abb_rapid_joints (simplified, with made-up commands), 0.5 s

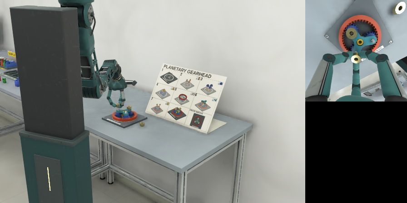R joints -10 12 93 -7 -65 -169, 514 62 83, 0 0 -100, -100 1 0, 21, tips 0 -18 152, 16 9 152, -16 10 151. Torso joints 822. Base. Camera -1075 -760 745, 88 34 -34, 37 -93 1
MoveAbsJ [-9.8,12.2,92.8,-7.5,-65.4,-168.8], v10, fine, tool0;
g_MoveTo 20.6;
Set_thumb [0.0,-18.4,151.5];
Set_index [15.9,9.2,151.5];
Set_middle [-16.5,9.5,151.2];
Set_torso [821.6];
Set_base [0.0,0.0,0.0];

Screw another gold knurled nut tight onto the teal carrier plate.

MoveAbsJ [-9.6,12.0,92.2,-7.4,-64.5,-168.8], v10, fine, tool0;
g_MoveTo 5.6;
Set_thumb [0.0,-9.2,147.3];
Set_index [3.9,2.2,145.5];
Set_middle [-3.8,2.5,144.6];
Set_base [-0.1,0.0,0.0];
